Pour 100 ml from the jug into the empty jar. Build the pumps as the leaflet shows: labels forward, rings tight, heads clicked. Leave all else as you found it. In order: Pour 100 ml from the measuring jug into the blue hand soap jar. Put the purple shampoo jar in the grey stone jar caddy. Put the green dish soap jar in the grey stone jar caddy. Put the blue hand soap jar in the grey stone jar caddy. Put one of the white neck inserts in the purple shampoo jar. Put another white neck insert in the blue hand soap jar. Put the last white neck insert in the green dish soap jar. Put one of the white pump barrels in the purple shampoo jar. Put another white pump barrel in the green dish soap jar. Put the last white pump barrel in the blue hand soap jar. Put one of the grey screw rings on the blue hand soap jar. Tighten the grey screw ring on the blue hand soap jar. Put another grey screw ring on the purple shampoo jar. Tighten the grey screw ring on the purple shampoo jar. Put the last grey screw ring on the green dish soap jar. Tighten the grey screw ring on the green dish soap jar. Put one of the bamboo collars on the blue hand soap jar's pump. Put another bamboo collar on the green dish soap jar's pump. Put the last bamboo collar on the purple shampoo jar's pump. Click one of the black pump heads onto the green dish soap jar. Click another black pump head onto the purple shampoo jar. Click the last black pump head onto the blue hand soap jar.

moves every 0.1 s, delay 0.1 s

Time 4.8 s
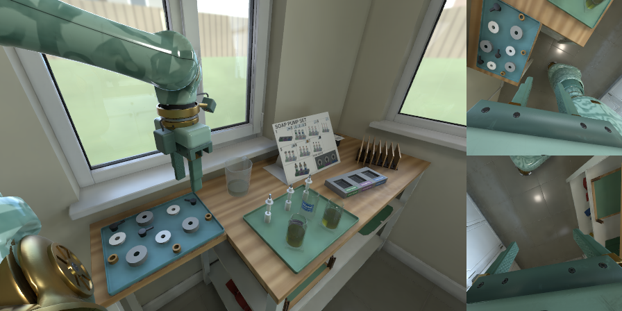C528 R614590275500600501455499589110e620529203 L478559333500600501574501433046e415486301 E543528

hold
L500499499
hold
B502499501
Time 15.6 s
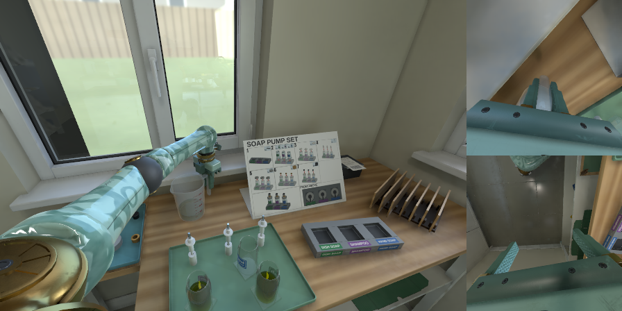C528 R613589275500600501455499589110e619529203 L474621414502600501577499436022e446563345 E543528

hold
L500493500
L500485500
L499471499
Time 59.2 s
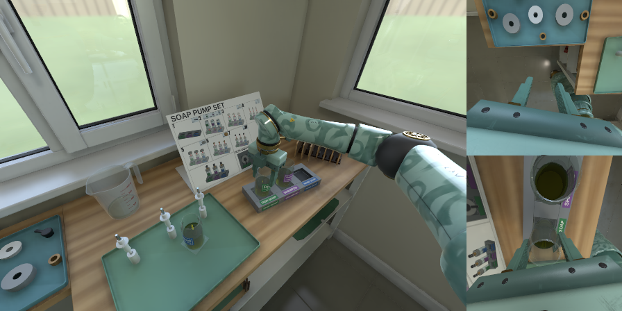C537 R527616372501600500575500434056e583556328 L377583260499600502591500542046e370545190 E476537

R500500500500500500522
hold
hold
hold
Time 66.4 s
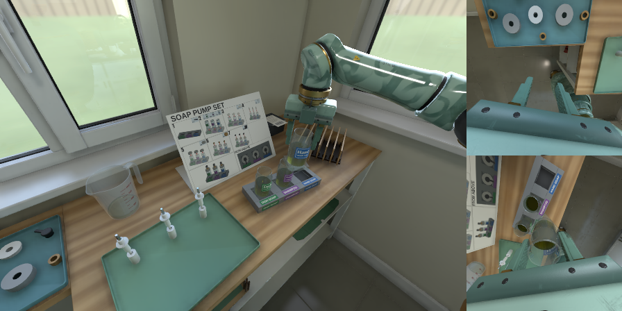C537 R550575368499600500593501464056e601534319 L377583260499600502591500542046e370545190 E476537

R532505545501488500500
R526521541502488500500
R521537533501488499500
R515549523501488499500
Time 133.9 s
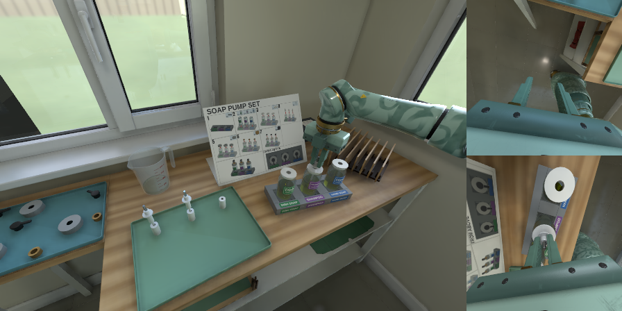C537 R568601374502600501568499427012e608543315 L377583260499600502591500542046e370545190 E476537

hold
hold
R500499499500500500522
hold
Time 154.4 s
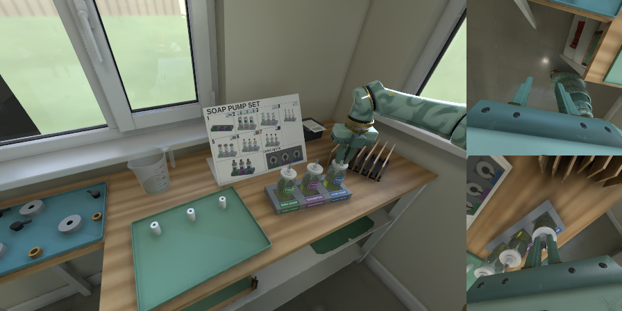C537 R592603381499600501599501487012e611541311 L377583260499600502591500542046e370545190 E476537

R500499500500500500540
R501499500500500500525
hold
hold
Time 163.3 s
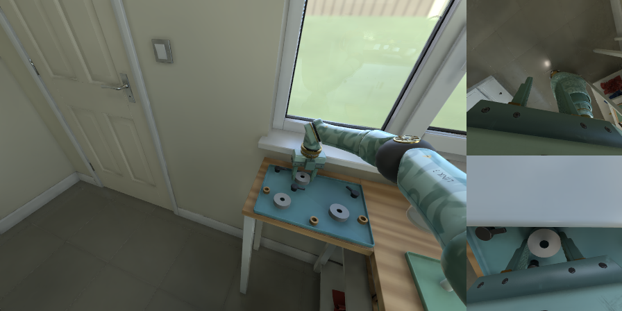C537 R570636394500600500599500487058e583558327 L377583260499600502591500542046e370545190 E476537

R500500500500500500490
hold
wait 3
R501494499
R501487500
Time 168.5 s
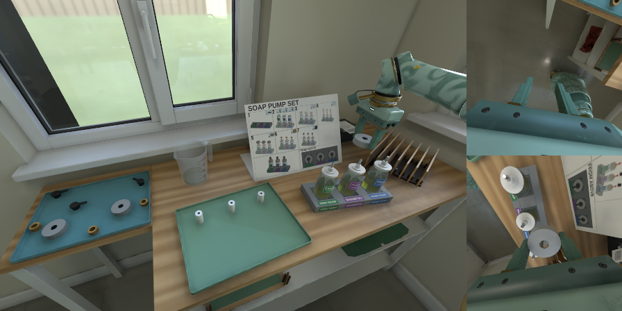C537 R607587386500600500482500598058e607534314 L377583260499600501591500542046e370545190 E476537

B495489482
hold
hold
hold
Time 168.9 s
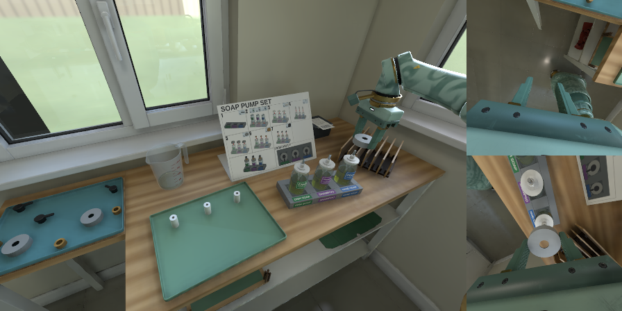C537 R607587386500600500481500598058e607534314 L377583260499600501591500542046e370545190 E476537

hold
hold
hold
hold
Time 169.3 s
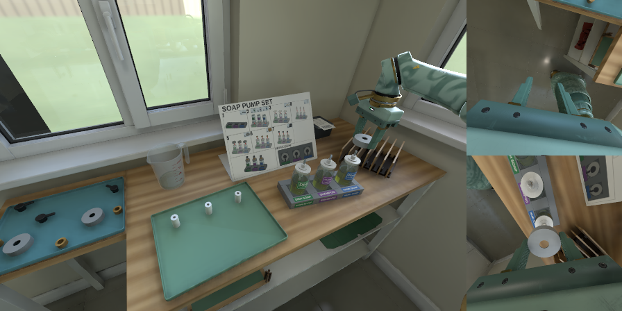C537 R607587386500600500481500598058e608534314 L377583260499600502591500542046e370545190 E476537

R496503499
R494507498
R495511499
R498512499
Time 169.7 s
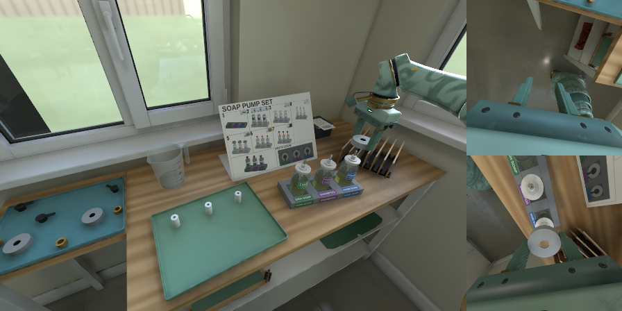C537 R605589386500600500481500598058e608535314 L377583260499600502591500542046e370545190 E476537

R500508500
hold
hold
hold
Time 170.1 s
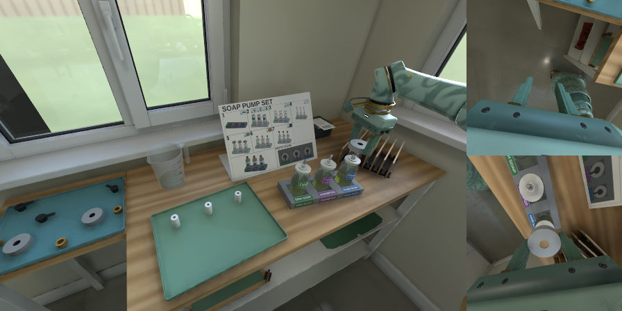C537 R605592386500600500482500598058e608536314 L377583260499600502591500542046e370545190 E476537

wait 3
R500504500
R500510500
R500517500
R500520500
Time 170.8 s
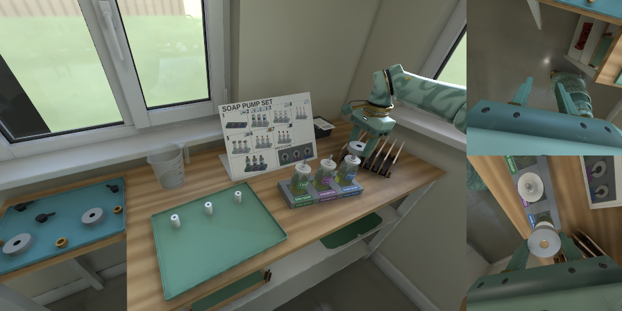C537 R605595386500600500481500598058e608537314 L377583260499600502591500542046e370545190 E476537

R500519500
R500515500
R500511499
R500508499
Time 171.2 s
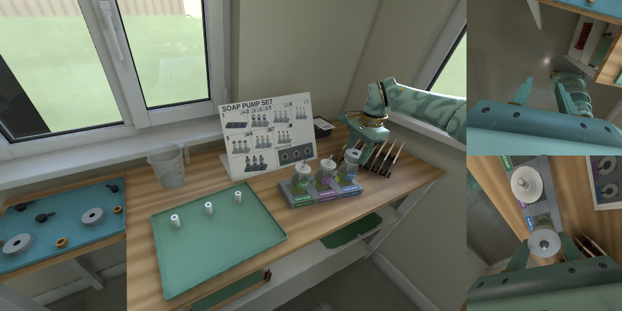C537 R605603386501600500482500598058e608539314 L377583260499600502591500542046e370545190 E476537

R500507500
R500506500
hold
hold
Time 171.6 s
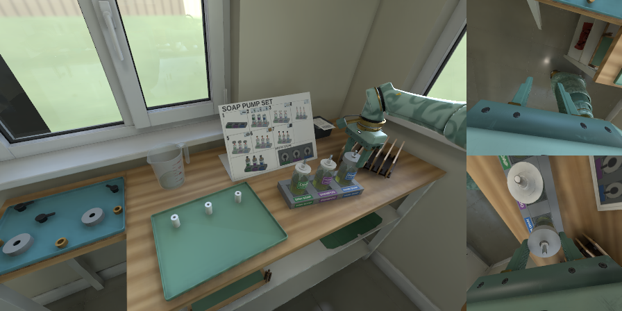C537 R605606386500600500482500598058e608541315 L377583260499600502591500542046e370545190 E476537

R500500500500522500500
R500501500500544500500
R500501500500553500500
R500501500500554500500
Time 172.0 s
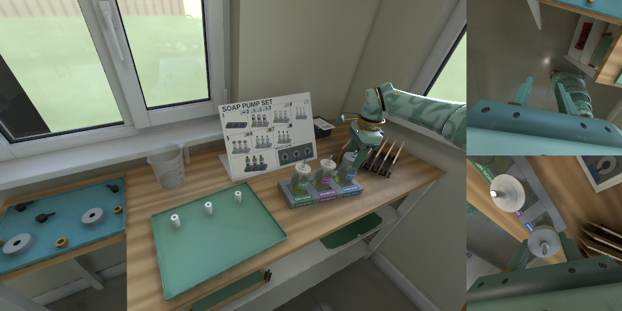C537 R605606386500600500523500597058e607541315 L377583260499600502591500542046e370545190 E476537

R500501500500554500500
R500501500500554500500
R500501500500554500500
R500501500500554500500
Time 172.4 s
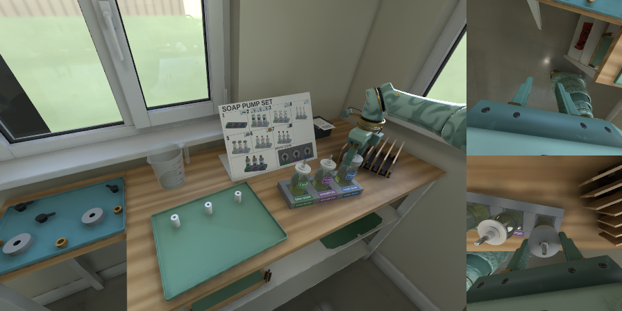C537 R605606386500600500586500552058e607542315 L377583260499600502591500542046e370545190 E476537

R500501500500554500500
R500501500500553500500
R500501500500554500500e500499500
R500501500500554500500
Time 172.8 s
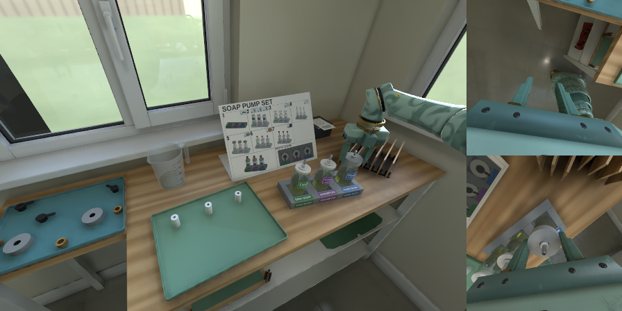C537 R605606386500600500597500475058e608543315 L377583260499600502591500542046e370545190 E476537

R500501500500553500500
R500501500500554500500
R500501500500554500500
R500501500500555500500
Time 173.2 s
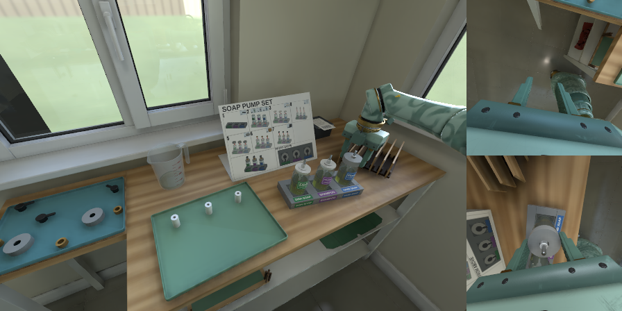C537 R605606386500600500550500413058e608543315 L377583261499600502591500542046e370545190 E476537

R500502500500555500500
R500502500500554501500
R500502500500553501500
R500502500500554500500
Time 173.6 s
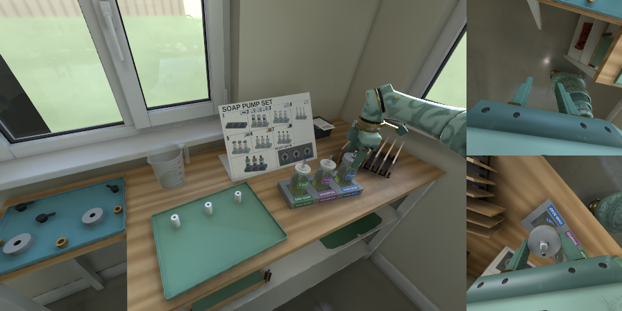C537 R605606386500600501472501404058e608544315 L377583261499600502591500542046e370545190 E476537

R500502500500554500500
R500502500500554501500
R500502500500554501500e500499501
R500502500500551501500
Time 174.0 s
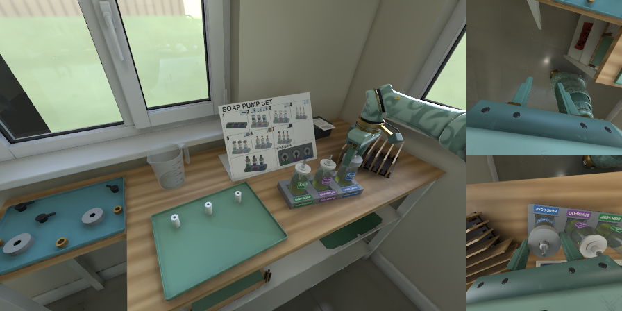C537 R605606386501600501412501453058e608545314 L377583261499600502591500542046e370545190 E476537

R500502500500532501500
R500502500500511501500
hold
hold
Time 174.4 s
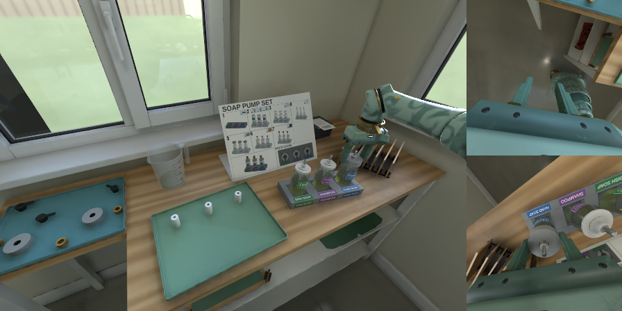C537 R605606386501600501401501490058e608545314 L377583261499600502591500542046e370545190 E476537

R500500500500500500500
hold
hold
hold
hold
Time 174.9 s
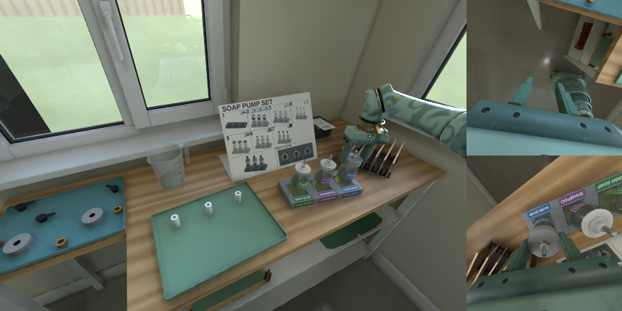C537 R605606386501600500400501490058e608545314 L377583260499600502591500542046e370545190 E476537

hold
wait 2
R500500500500500500513
hold
hold
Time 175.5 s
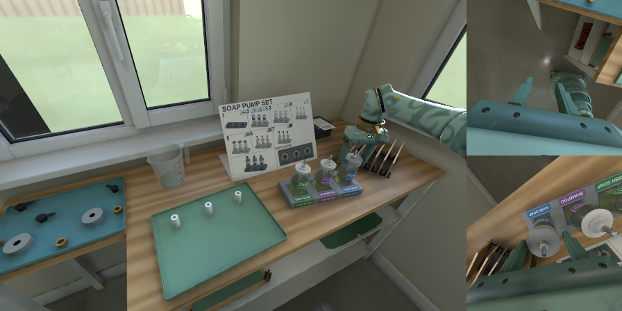C537 R605606386501600500400501490071e608545314 L377583260499600502591500542046e370545190 E476537

hold
R500499499500495500500
R500500499500475501500
R500501500500456501500
R500501500500447500500
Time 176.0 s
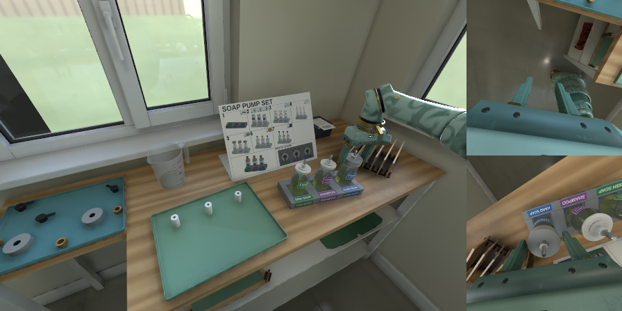C537 R605606386500600500403500475071e608545314 L377583260499600502591500542046e370545190 E476537

R500500500500445500500
R500500500500444500500
R500499500500445500500
R500499499501445500500
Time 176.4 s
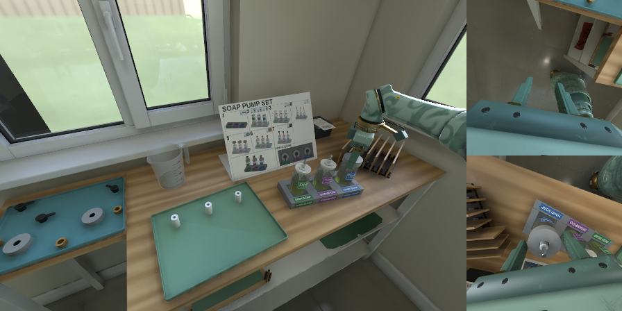C537 R605607386500600500450500413071e608544315 L377583260499600502591500542046e370545190 E476537

R500500499501445500500
R501500499500445500500
R500499500500446500500
R500499500500445500500
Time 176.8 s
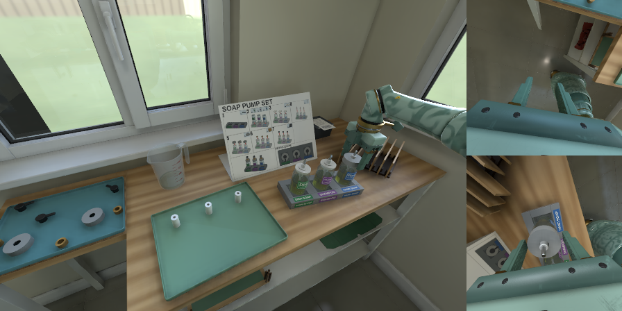C537 R605607386500600500520500402071e608544314 L377583260499600502591500542046e370545190 E476537

R500500500500445500500
R501500500500445500500
R500499500500445501500
R500499499500446501500
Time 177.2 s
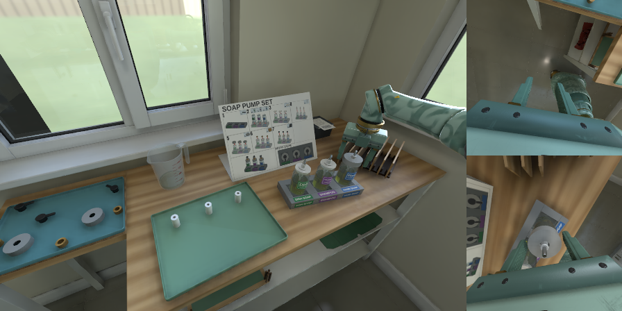C537 R605607386500600500585500447071e608544315 L377583260499600502591500542046e370545190 E476537

R500499499500446500500e500496499
R500499500501445500500
R500499500501445500500
R501500499500446500500
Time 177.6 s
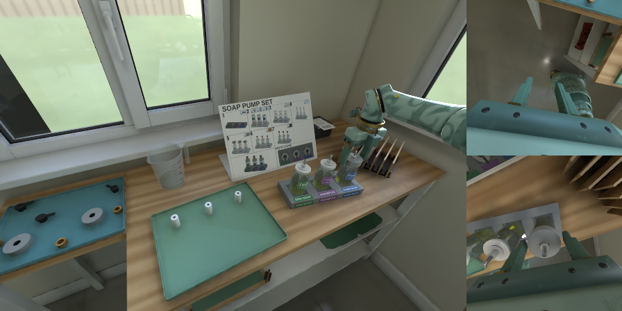C537 R605607386500600500593500536071e607542315 L377583260499600502591500542046e370545190 E476537

R501500499500445500500
R500500500500445500500
R500499500500445500500
R500499500500445500500
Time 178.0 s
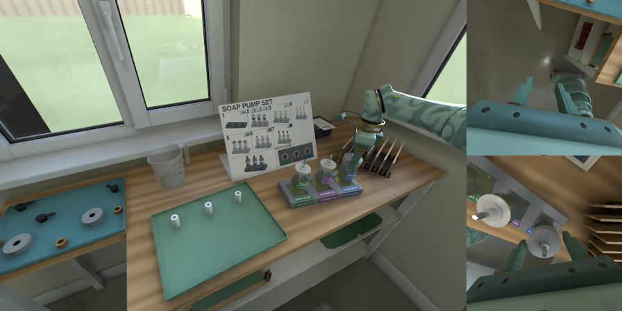C537 R605607386500600500548500588071e608542315 L377583260499600502591500542046e370545190 E476537

R500499500500445500500
R500500500500445500500
R500500499500450500500
R500500499500470500500
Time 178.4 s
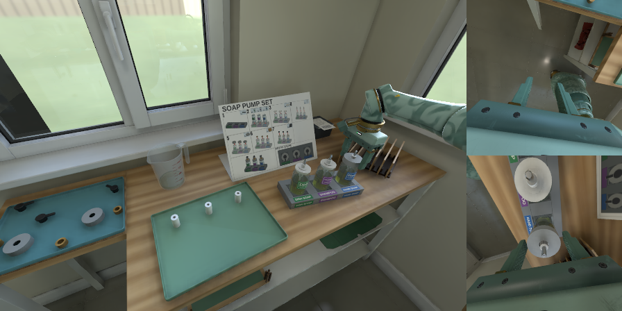C537 R605607386501600500459500591071e608542315 L377583260499600502591500542046e370545190 E476537

hold
R500499500
hold
R500499500500500500460
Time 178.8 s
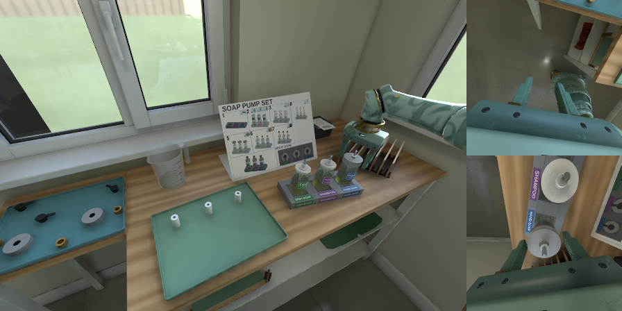C537 R605607386501600500437500577071e608542315 L377583260499600502591500542046e370545190 E476537

R500499499500500500460
R500500499500500500460
R500500500500500500490
R500500500500500500490
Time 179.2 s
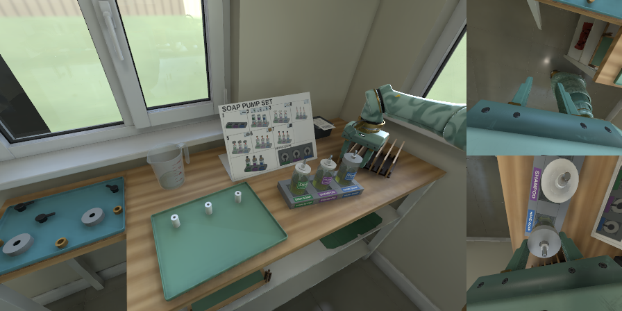C537 R605607386501600501436500577058e608542315 L377583260499600502591500542046e370545190 E476537

R500500500499500500490
hold
R500500499500500500500
hold
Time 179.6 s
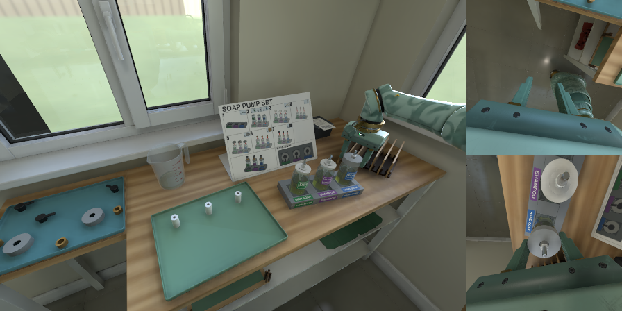C537 R605607386501600500437501577058e607542315 L377583260499600502591500542046e370545190 E476537

hold
hold
R500500500499521500500e497497502
R500500500500543500500
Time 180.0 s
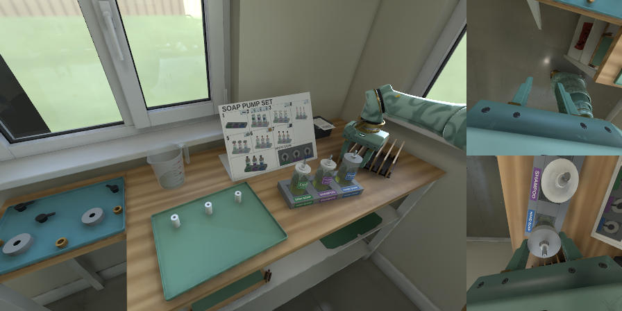C537 R605607386501600500439500579058e608542315 L377583260499600502591500542046e370545190 E476537

R500500500500552500500
R500500499500552500500
R500500500500552500500
R500500500500551500500
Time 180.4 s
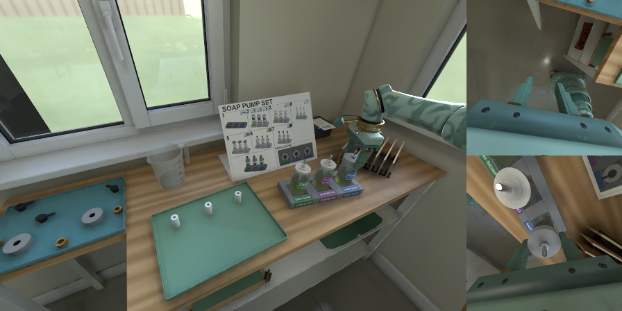C537 R605607386501600500510500599058e607541315 L377583260499600502591500542046e370545190 E476537

R500500500500552500500
R500500500500552500500
R500500500500552500500
R500500500501552500500
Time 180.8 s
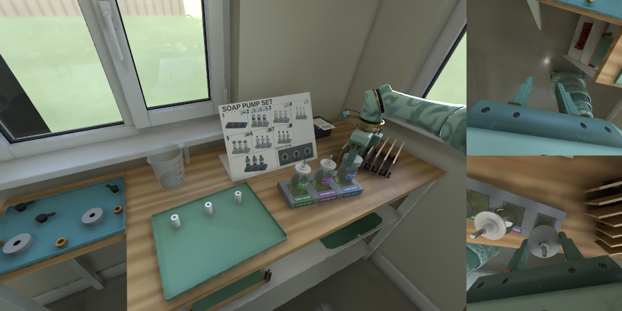C537 R605607386501600499576500564058e607542315 L377583260499600502591500542046e370545190 E476537

R500500500501552500500
R500500500500552500500
R500500500500553500500
R500500500501552500500e502498498
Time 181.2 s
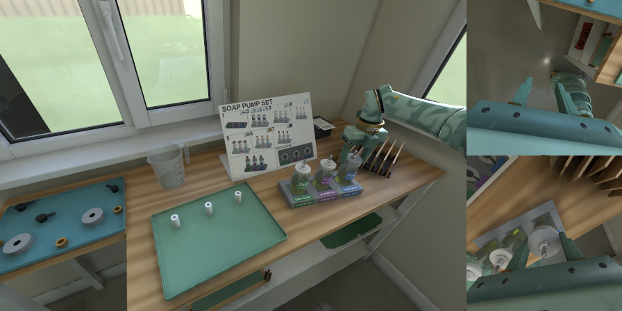C537 R605607386500600499600500492058e607543315 L377583260499600502591500542046e370545190 E476537

R500500500501552500500
R500500500500552500500
R500500500500552500500
R500500500500552500500
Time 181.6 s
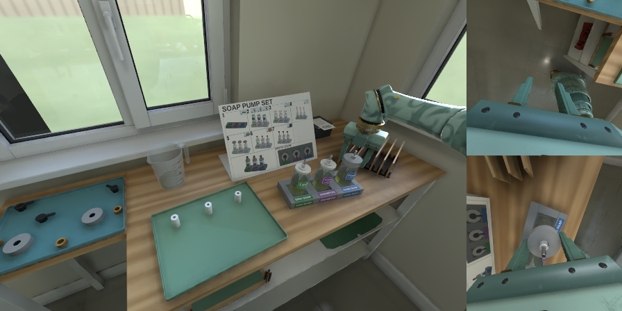C537 R605607386500600500566500425058e608543315 L377583260499600502591500542046e370545190 E476537

R500500500500552500500
R500500500500552500500
R500500500500552500500
R500500500500550500500
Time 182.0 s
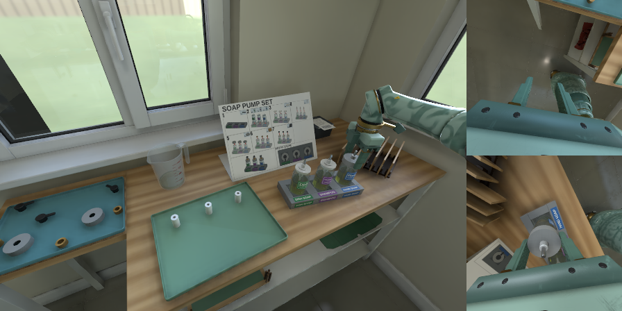C537 R605607386500600500495500400058e608544315 L377583260499600502591500542046e370545190 E476537

R500500500500540500500
R500500500500527500500
R500500500500521500500
R500500500500520500500
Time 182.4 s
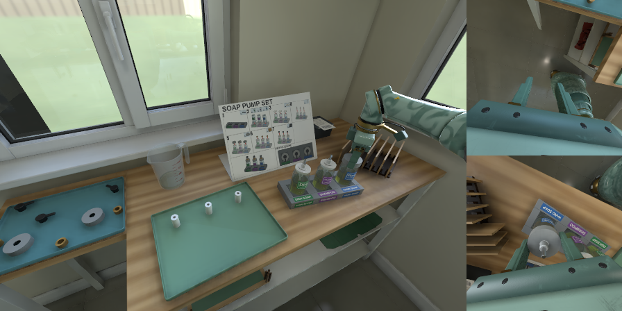C537 R605607386500600500445500416058e608545314 L377583260499600502591500542046e370545190 E476537

R500500500500520500500
R500500500500520500500
R500500500500520500500
R500500500500520500500
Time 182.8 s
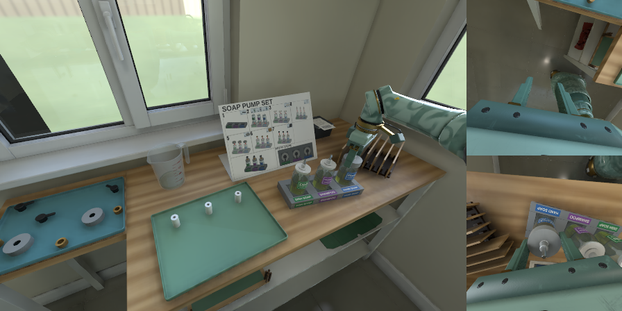C537 R605607386500600500423500436058e608545314 L377583260499600502591500542046e370545190 E476537

R500500500500520500500
R500500500500520500500
R500500500500517500500
R500500500500495500500
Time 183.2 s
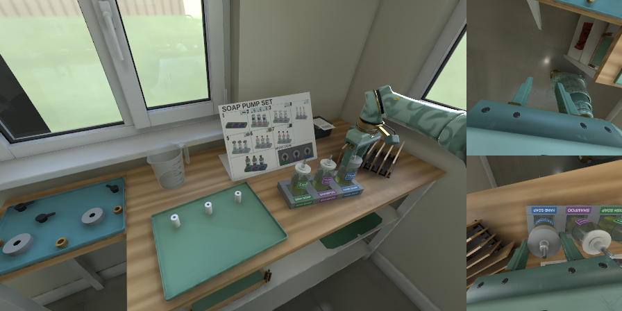C537 R605607386500600500410500456058e608546315 L377583260499600502591500542046e370545190 E476537

hold
hold
hold
hold
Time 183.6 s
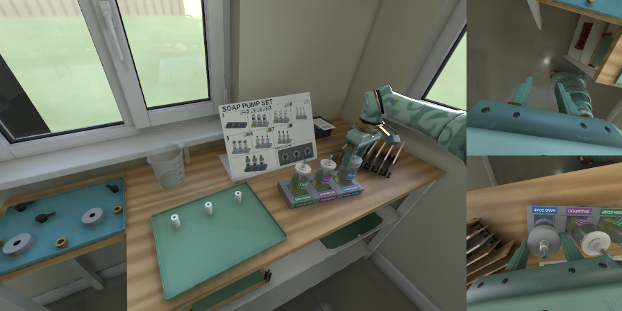C537 R605607386500600500412500452058e608546314 L377583260499600502591500542046e370545190 E476537

R500500500500498500516
hold
hold
hold
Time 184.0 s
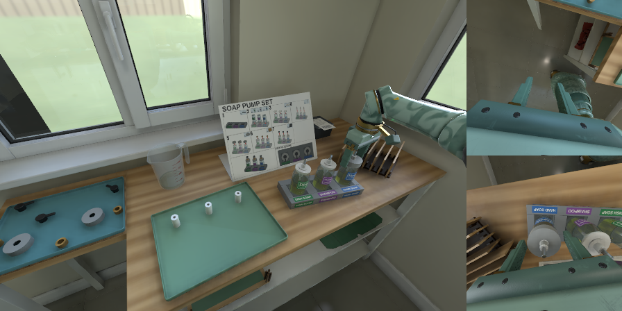C537 R605607386500600500413500451074e608546314 L377583260499600502591500542046e370545190 E476537

R500499499500500500500
hold
hold
R500493500
R499486499500499500500
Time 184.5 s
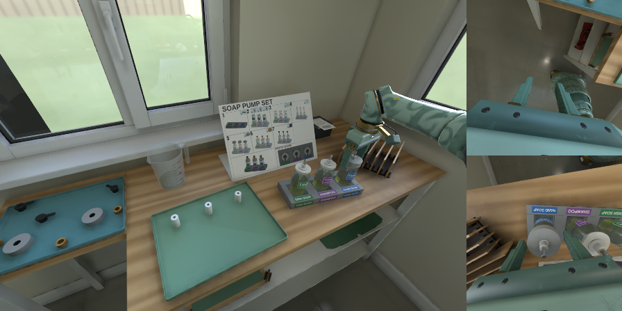C537 R605607386500600500413500451074e608546314 L377583260499600502591500542046e370545190 E476537

R497480498500493500500
R493477497500484500500
R485474495500474500500
R474473492500466500500
